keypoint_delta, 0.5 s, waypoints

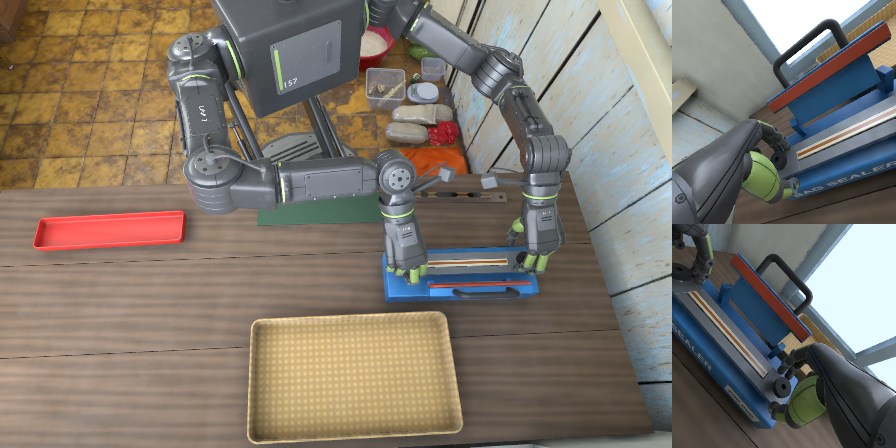R 154 779 259, 1 100 -1, 31 -1 -95, 41, tips 15 19 124, 24 75 125, 7 74 125, -10 40 66, -21 39 60. L 388 780 277, 2 100 -9, -19 10 98, 43, tips 15 -19 125, 23 -74 125, 6 -79 126, -10 -40 66, -21 -39 59. Base. Camera 869, 1 92 40, 100 -1 0

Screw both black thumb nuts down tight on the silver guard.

R469501521505504487507494478t500500500i500500500m500500500r500500500l500500500 L502500534500500496498502505t500500500i500499500m501508499r500500500l500500500 B500500500
